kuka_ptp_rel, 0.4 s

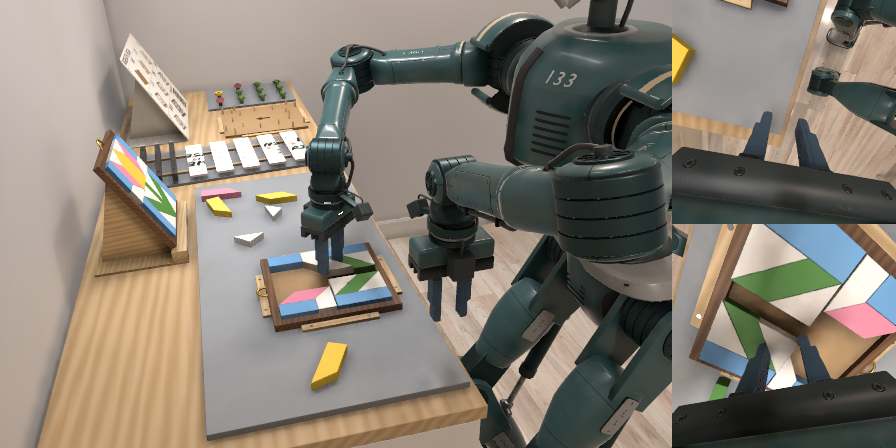R joints 86 34 -103 104 -99 76 -64, 439 -119 47, 3 0 -100, 70 71 2, 36. L joints 103 43 -114 133 -94 72 1, 311 141 95, 1 0 -100, -100 -3 -1, 30. Torso joints 375. Base. Camera 604 845 645, -16 -87 -47, -98 21 -6

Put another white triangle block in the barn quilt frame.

R: PTP_REL {A1 -0.01, A2 -0.06, A3 0.03, A4 -0.04, A5 0.08, A6 0.02, A7 0.03}
R: GRIP(51.3)
